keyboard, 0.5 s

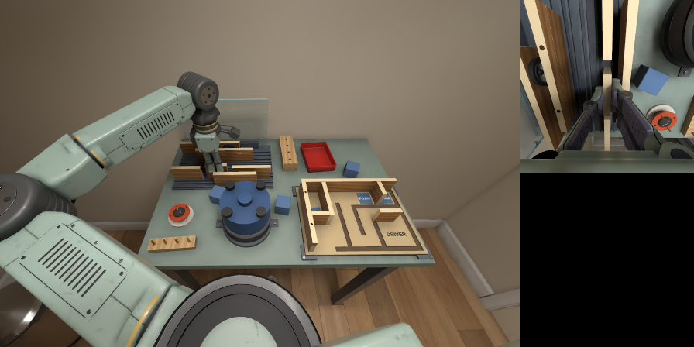R -140 470 447, 0 100 1, 1 1 -100, 11. Base. Head -14 49. Camera 542, 0 75 66, 100 0 0

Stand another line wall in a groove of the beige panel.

> d33 r82 s14 q10 x11
